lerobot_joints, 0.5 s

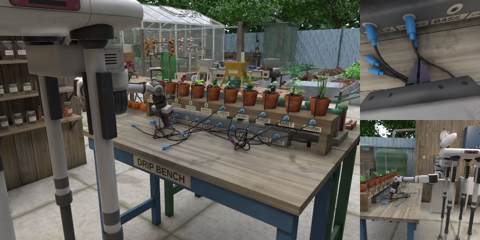R joints -78 90 96 97 -80 -65 -26, 775 274 15, 35 4 -94, 10 -100 0, 4. Torso joints 608. Base. Camera -272 -782 438, 71 65 -26, 67 -74 -1
{"j1.pos": -78.2, "j2.pos": 89.9, "j3.pos": 96.3, "j4.pos": 96.6, "j5.pos": -80.0, "j6.pos": -65.5, "j7.pos": -26.4, "grip.pos": 4, "t1.pos": 608.0, "forward.pos": 0.0, "left.pos": 0.0, "turn_left.pos": 0.0}

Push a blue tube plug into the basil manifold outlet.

{"j1.pos": -80.6, "j2.pos": 89.9, "j3.pos": 96.0, "j4.pos": 99.3, "j5.pos": -80.0, "j6.pos": -65.6, "j7.pos": -25.7, "grip.pos": 5, "t1.pos": 607.9, "forward.pos": 0.0, "left.pos": 0.0, "turn_left.pos": 0.0}
